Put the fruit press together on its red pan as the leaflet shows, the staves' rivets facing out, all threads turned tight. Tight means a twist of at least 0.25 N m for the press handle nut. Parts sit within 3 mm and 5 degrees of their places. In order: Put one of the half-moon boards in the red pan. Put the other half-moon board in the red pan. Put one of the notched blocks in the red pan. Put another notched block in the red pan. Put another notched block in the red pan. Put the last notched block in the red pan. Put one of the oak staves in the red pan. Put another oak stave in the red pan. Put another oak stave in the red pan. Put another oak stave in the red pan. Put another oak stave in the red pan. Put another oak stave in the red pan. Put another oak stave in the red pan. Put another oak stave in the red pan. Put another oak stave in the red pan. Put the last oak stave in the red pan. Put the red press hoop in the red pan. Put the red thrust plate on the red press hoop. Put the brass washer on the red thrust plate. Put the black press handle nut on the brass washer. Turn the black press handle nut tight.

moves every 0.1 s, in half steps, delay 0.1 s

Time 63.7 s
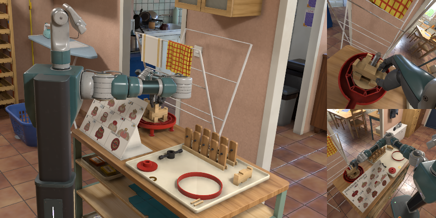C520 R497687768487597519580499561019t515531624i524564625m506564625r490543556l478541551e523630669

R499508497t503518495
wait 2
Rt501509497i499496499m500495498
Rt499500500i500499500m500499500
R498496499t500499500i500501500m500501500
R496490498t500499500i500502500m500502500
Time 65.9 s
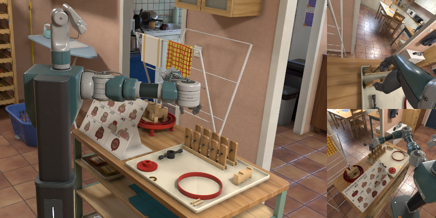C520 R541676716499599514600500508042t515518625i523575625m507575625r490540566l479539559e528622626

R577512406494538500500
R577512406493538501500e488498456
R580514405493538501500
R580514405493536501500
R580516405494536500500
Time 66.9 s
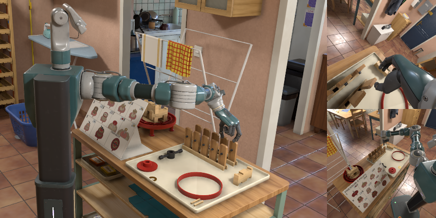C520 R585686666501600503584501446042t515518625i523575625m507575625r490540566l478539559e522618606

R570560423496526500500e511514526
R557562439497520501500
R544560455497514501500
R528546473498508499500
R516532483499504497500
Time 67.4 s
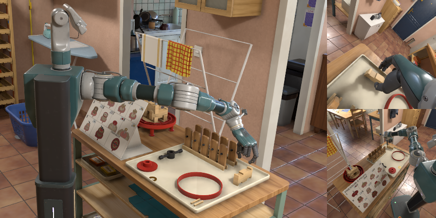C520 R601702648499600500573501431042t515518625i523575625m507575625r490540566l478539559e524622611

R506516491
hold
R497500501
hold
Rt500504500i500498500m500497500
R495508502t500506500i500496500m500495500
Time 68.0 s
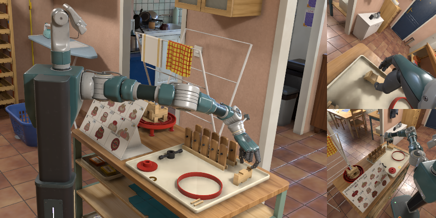C520 R603705647500600500572500431042t515518625i523575625m507575625r490540566l478539559e525623614

R495518502500502500500i500496500m500495500
R497528503t500505500i500496500m500495500
R497534501t500505500i500496500m500495500
R496532500t500505500i500496500m500495500
R496524500t500505500i500496500m500495500
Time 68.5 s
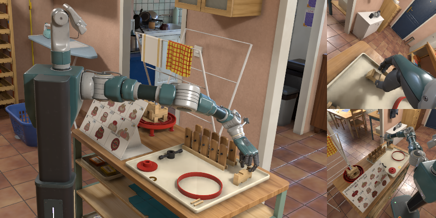C520 R603711647500600500571500430028t515525625i523569625m507568625r490540566l478539559e526624617

R496514500t500505500i500496500m500495500
R496506500t500501500i500496500m499500500
Ri500496500
Rt501506499i500499500m500497499
Rt501514496i500497499m500493498r500501498l501500499
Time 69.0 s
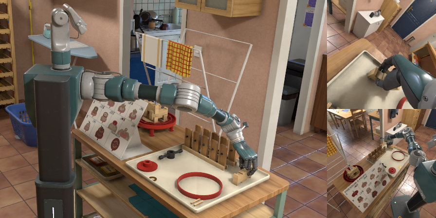C520 R602715647500600500571500430022t515528625i524564625m506565626r490540566l478539559e527624619

Rt502521494i499494498m500490497r500500497l501500497
Rt502521493i499492497m499490496r500500497
Ri499491497m499489496r500500497l501500498
Rr500500497l500500498
Rr500500497l500500498
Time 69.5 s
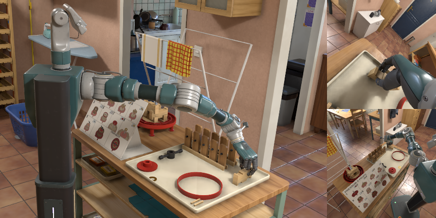C520 R603715647500600500571500430019t515531624i524565625m506564626r490540562l479540556e527624619

Rr500500497l500500498
R496498500
Rr500501497l500501498
hold
hold
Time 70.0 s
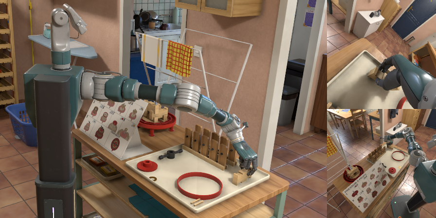C520 R602715647500600500571500430019t515531624i524564625m506564626r491540558l479540553e527624619

R496478500t501519494r499501499l500501499
R495452502
R491420507499498502500
R487396516499492502500r500502499l500501499e487490462
R471388540500486500500
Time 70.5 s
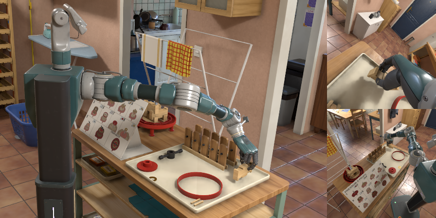C520 R602706648500600500572500430019t515530625i524564625m506564626r490541557l478541552e525622615

R457394564500480500500
R442418589499476502500
R434442605499474502500
R427468615498472499500
R427484615498470499500
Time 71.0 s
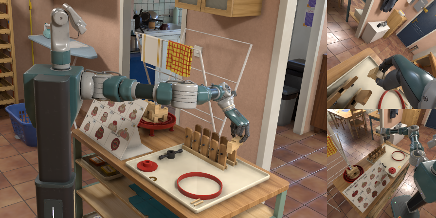C520 R590682666499600500583500444019t515530625i524564625m506564626r490543556l478542551e524619610

R426494614499468502500e515514547
R426496613499468502500
R426496613499466502500
R426498613499466502500
R426498613500464500500
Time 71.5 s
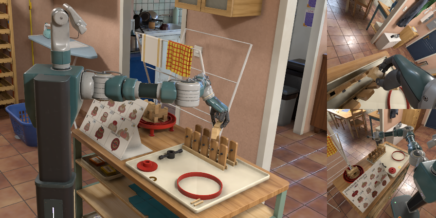C520 R572680696500600498596500470019t515530625i524564625m506564626r490543556l478542551e527621623

R427498611500464500500
R426496608500464500500
R426496608500466500500
R428494609500466500500
R427494611500464500500
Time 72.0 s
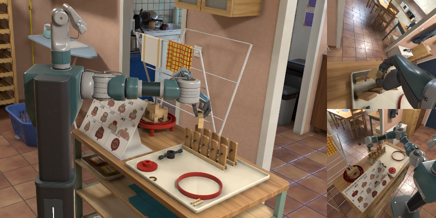C520 R552680726500600497600500502019t515530625i524564625m506564626r490543556l478542551e529624642

R427494611500464500500
R428492609500466500500e483508590
R428492609500468500500e476504592
R427490611500470500500e468504595
R425494610500470500500e461508596
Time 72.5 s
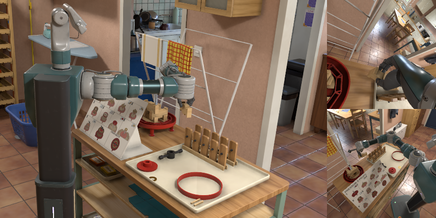C520 R534679755501600496594501533019t515530625i524564625m506564626r490543556l478542551e525627666

R424492612501472498500e454506592
R425492610501474498500e446504590
R425494605503476499500m500488495e441506588
R425500584502480501500e444508574
R429506558500486500500e453504557
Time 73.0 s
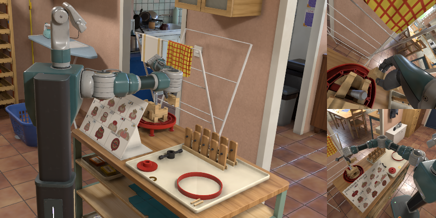C520 R514677785502600496583501556019t515530625i524564625m506564626r490543556l478542551e512628691

R443506522501492498500e473506528
R460508497e493506508
R481506488
R494502493502500501500
hold
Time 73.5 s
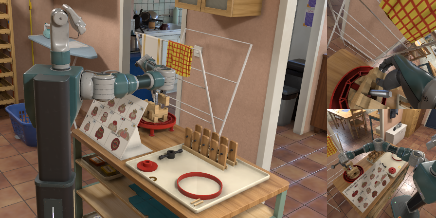C520 R502680792503600496579500562019t515530625i524564625m507564626r490543556l478542551e506629697

hold
hold
R497498497
R498498495
hold
hold
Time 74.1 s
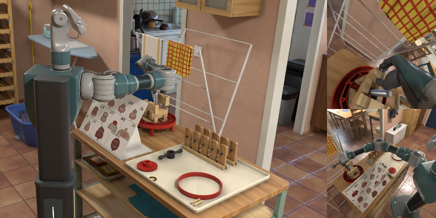C520 R502680792502600497579500562019t515530625i524564625m507564626r490543556l478542551e506629697

hold
R498500495
R496504494498500499500
R494508493
R492508493
R492508493
R495508491501500498500
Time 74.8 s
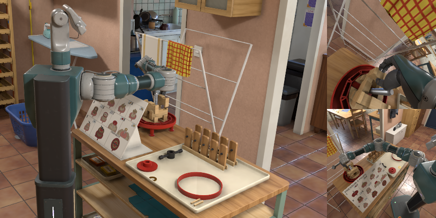C520 R501682791502600496579501562019t515530625i524564625m507564626r490543556l478542551e507630697

R495508491
R494508493
R495508496
R496508498
R496508498t502519494m499488494
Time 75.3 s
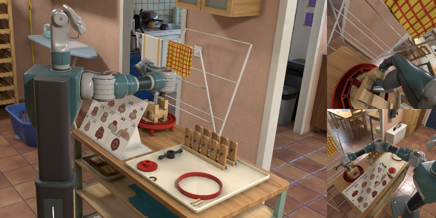C520 R500684790503600496579500562019t515530625i524564625m507564626r490543556l478542551e507631696

R497510497
R497510497
R499510497
R499510497
R499510497
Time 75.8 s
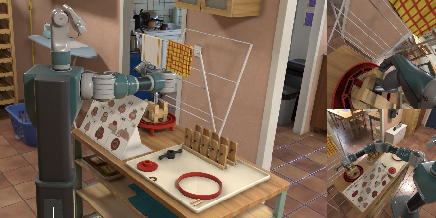C520 R500687790503600497579500562018t516530625i524564625m506563625r490543556l478542551e507632696

R497506497
hold
hold
Rt501518495i498492498m499489496
R496500498t501509498i499496499m500495498
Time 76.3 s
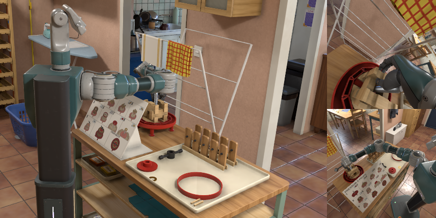C520 R500689790503600497579500562018t516530625i524564625m506564625r490543556l478542551e507633696

Rt501500500i501500500m501500500
R497496497t500499500i501501500m500501500
R497492497t500499500i500502500m500502500
R497474497t500498500i500502500m500502500
R499452497t500497500i500503500m500503500
R500422496t500497500i500503500
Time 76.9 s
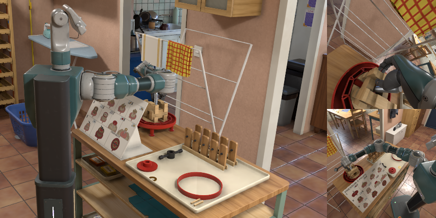C520 R500687790503600496579500562024t515528625i524567625m507566626r490543556l478542551e507632696

R504400491t500497500i500501500m500502500r500498504l501498503e506458496
R516384476r500499503l501497504
R535390456503498503500r500498507l500499503
R562432428505498504500t500500499r500500504l500499502
R581478408505498504500i499501500r500500504l500500502
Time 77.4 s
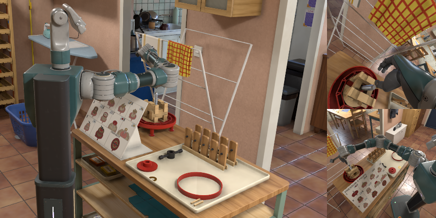C520 R504662786502600498578500562030t515524625i524569625m507569626r490541560l478540554e511623692

R586518399504500506500r500500502
R584538400506498507500r500500502l500500502
R580550403506498507500
R580554405508498507500r500500501l500500502
R578558404508498507500r500499501
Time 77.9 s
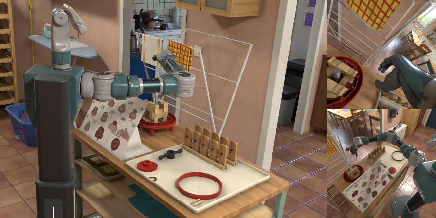C520 R526666761497600503578500563030t515524624i523569625m507569626r490541565l478540557e526625662

R578562404507500505500
R575562405505500504500l501500501
R569560409505498504500
R557550417505498504500e496490425
R545540427503500503500l500499501
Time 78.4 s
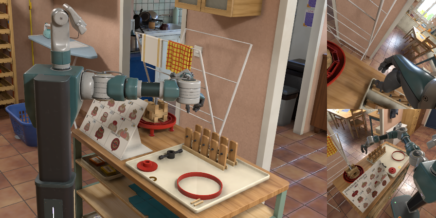C520 R547682737492599509577500564030t515524624i523569625m507569626r490540566l479540559e529622633

R528528447
R518520462500500500500
R507508483
R500502494
hold
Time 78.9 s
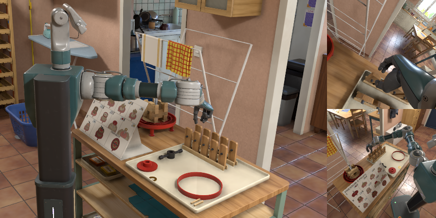C520 R555689724491599510576500564030t515524624i523569625m507569626r490540566l478539560e527621623

hold
hold
hold
R497498501
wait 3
R498506499502500501500t500504500i500496500m500494499
R500512500
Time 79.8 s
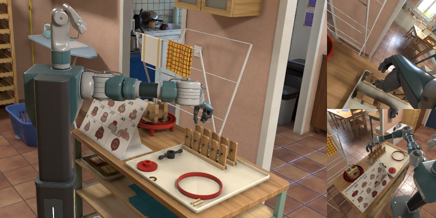C520 R555689725491599510576501564030t515524624i523569625m507569626r490540566l478539560e527621623

R501520498i500496500m500495500
R499522497t500503500i500496500m500496500
R499522497t499503500i500496500m500496500
R498516499t499503500i500496500m500495500
R496508500t500503500i500496500m500495500
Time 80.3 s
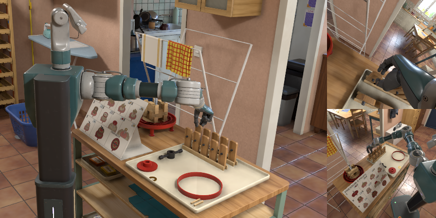C520 R555694725490599511576501564017t515529624i523563625m507561625r490540566l478539560e528621624

R496504498t500503500i500496500m500495500
Rt500503500i500495500m500495500
Rt500499500i500495500m499500500
Ri500495500
Ri500495500
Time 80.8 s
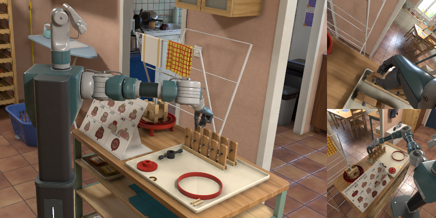C520 R555695725490599511576500564009t515532624i523556625m507556626r490540566l478539560e528621625

Rt500506499i500499499m500497499l500500499
Rt501514497i499497498m500493498r500500498l501501498
R496498498t502520494i498494497m500491496r500500497l501500497
R496486498i498492497m500491496r500500497l501501497
R496472500502498501500t501518494i498490496m499490495r500500497
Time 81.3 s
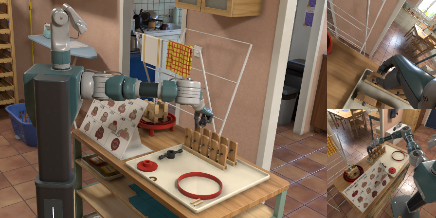C520 R555695725490599511577501564006t515534624i523555625m506555625r490540564l479539558e528621625

R491452505502496501500r500500497l501500498
R483440510501490498500r500500497l500500498
R461444527501476498500i499492497r500500497l500500498
R441456545500460500500
R430466556500448500500r500501498l500501498
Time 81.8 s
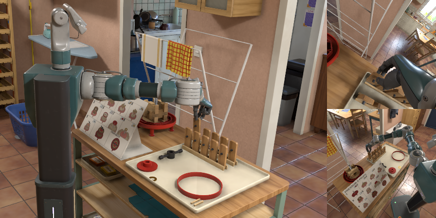C520 R551684727490599511570500571006t515533624i523554625m505555625r490540560l479540554e527620623

R429470558500442500500
R430474556500438500500
R429476553502436501500r499501498l500501498
R428480551502436501500
R426486550502436501500
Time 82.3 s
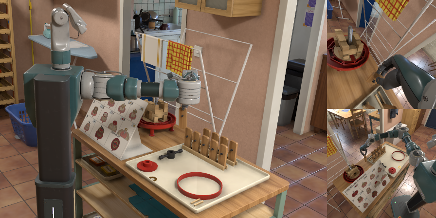C520 R533677742486599504525500597006t515533624i524554625m505555625r490541557l478541552e529622634

R423492551500440500500m500490495r500502499
R424498549500444500500
R431504543502454501500
R439508534502468501500
R454508522501482498500
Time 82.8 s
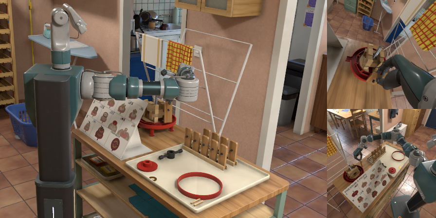C520 R514676755485599496474499596005t515533624i524554625m506554625r490543555l478542551e528626652

R466506514501492498500
R483502506e499496513
R491498501
hold
hold
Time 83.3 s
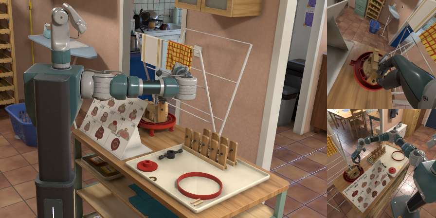C520 R507677759486599496466499594005t515533624i524554625m506554625r490543555l478542551e527626657

hold
hold
R497502507494500504500
R494506515488500508500
R495506513491500507500
hold
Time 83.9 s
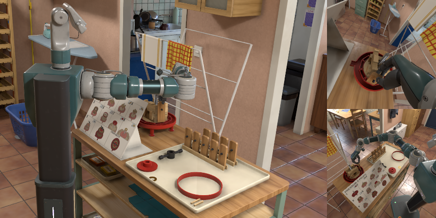C520 R506678761483598492466502594005t515533624i524554625m506554625r490543555l478542551e526626661

hold
R498496495
hold
hold
R496500498t502519494
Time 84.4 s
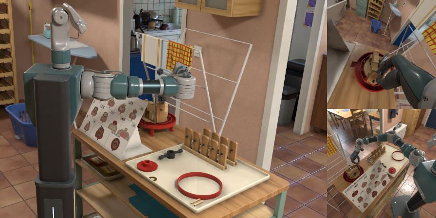C520 R506678761482598490466503594005t515533624i524554625m506554625r490543555l478542551e526627662

R494500500
R494504500501502498500
R496506498
R497508497
R498508499
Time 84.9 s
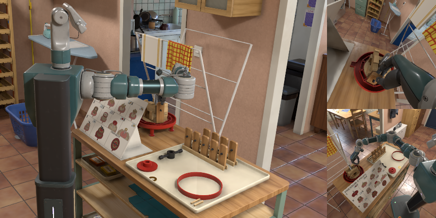C520 R506680762482598490466503594005t515534624i524554625m506555625r490543555l478542551e526627662

R498508499
R496508498
R497508497
R497510497
R499510497
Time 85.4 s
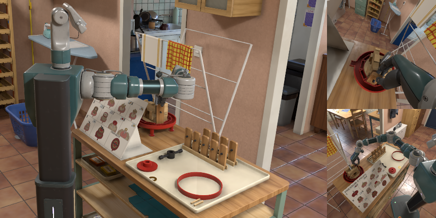C520 R506682762482598490466503594005t515534624i524554625m506555625r490543555l478542551e526627662

R496508498
R496506498
hold
hold
Rt501510497i499497499m500494497
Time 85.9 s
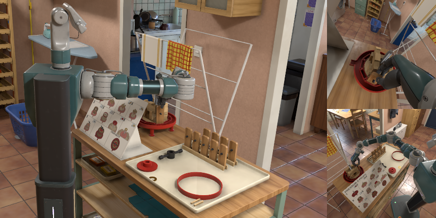C520 R506684762482598491467503594005t515534624i524554625m506555625r490543555l478542551e526628663

R499498497t500499500i500499500m500499500
R497494497i500501500m500501500
R496490498t500499500i500502500m500502500
R496474498t500499500i500503500m500503500
R502456494t500498500i500503500m500503500
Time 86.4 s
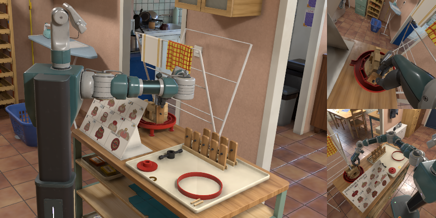C520 R506683762482598490466503594009t516531625i524556625m507556625r490543555l478542551e526628663

R523448475502512501500t500493500i500510500m500510500r500498504l500499504
R549452455503524499500t500492500i500512500m500511500r500499503l500499503
R569472435501538498500t500495500r500498506l501498505
R580496425501546498500l500500503
R583512424501552498500l500500503e508492406
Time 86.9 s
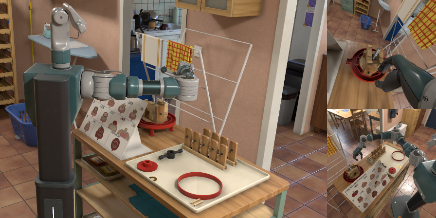C520 R517674752482598495487502599029t515524625i524568625m507568626r490541561l478540555e528625651

R579516426501556498500r500500502l500500502e503494413
R577518428499558497500r500500502e498494419
R579518428500558496500r500500502l500500501e493492426
R579520428500556496500r500500502l501500501
R579518426500556496500r500500502
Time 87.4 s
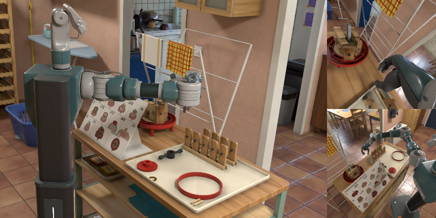C520 R539678734484599505537501593030t515524625i524569625m507569626r490540564l478540558e528622628

R579518426501554498500
R579520428499550497500l500499501
R570522438499540497500
R557522450499528497500
R535526467499516497500e497504490
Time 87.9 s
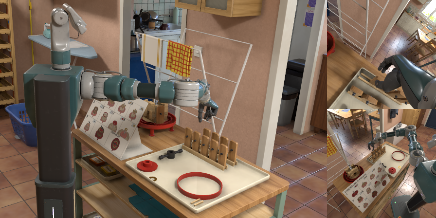C520 R560684716489599511573500569030t515524625i524569625m507569626r490540566l479539559e525619615

R516528483500508500500
R502518494500504500500
hold
hold
R497498501
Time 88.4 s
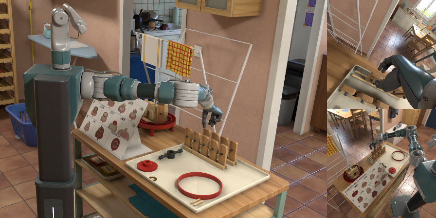C520 R564689713491599511577500564030t515524625i524569625m507569626r490540566l478539559e525619614

R497500501t500504500i500498500m500496500
R499506502t500506500i500495500m500494500
R498512504500498500500t500506499
R498520504t500506500i499495500m500494500
R497524503i499495500m500494500
R497522501t500504500i500495500m500494500
